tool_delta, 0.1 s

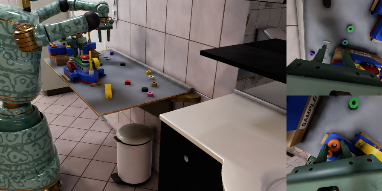R -399 467 1668, 3 99 14, 98 0 -21, 40. L -260 406 1853, 0 100 -1, -84 0 -54, 50. Base. Camera 1331, 1 40 91, 100 -2 0

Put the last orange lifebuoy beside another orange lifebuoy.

R499499511500500500495 L500500500 B500500500
